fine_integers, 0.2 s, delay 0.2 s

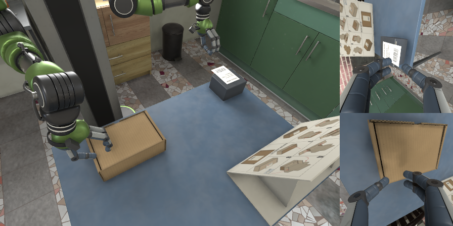R 511 -98 127, 7 37 -93, 0 93 37, 30, tips 0 -24 145, 12 23 146, -12 23 146. L 278 524 140, 74 -2 -67, -67 1 -74, 21, tips 0 20 145, 12 -19 147, -12 -18 147. Base. Camera 852 -83 640, -53 36 -77, 53 85 3
51066,-9818,12668,181,30146,5814,3014,0,-2428,14523,1151,2302,14646,-1152,2289,14633,27845,52396,13953,-17129,17469,-7760,2141,0,2005,14525,1152,-1855,14671,-1151,-1838,14679,0,0,0

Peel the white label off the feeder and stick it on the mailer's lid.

51064,-9821,12668,182,30146,5821,3023,0,-2434,14519,1152,2325,14642,-1152,2300,14628,29715,52597,10248,-16092,16444,-8827,2187,0,2031,14604,1151,-1887,14681,-1152,-1885,14696,-1,0,0
